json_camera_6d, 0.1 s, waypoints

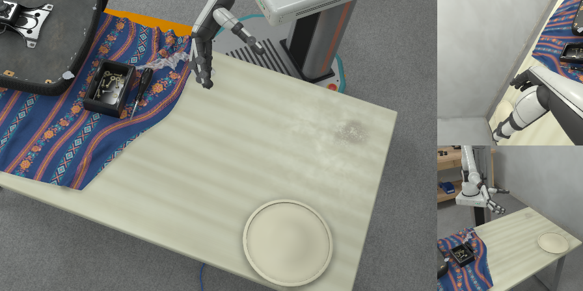R 32 -201 1469, 48 87 -13, -85 49 20, 136, tips 21 -12 176, 30 145 178, 6 145 178, -18 146 173, -40 144 147. Camera 1563, 6 -46 -89
{"arm": {"position": [0.032, -0.201, 1.469], "rotation": [-0.235, -0.011, -0.972, -0.846, 0.494, 0.199], "gripper": 0.136, "thumb": [0.021, -0.012, 0.176], "index": [0.030, 0.145, 0.178], "middle": [0.006, 0.145, 0.178], "ring": [-0.018, 0.146, 0.173], "little": [-0.040, 0.144, 0.147]}}

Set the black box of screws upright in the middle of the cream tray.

{"arm": {"position": [0.011, -0.196, 1.486], "rotation": [-0.216, 0.036, -0.976, -0.873, 0.439, 0.210], "gripper": 0.135, "thumb": [0.021, -0.012, 0.177], "index": [0.030, 0.144, 0.178], "middle": [0.006, 0.146, 0.178], "ring": [-0.018, 0.146, 0.173], "little": [-0.040, 0.144, 0.147]}}
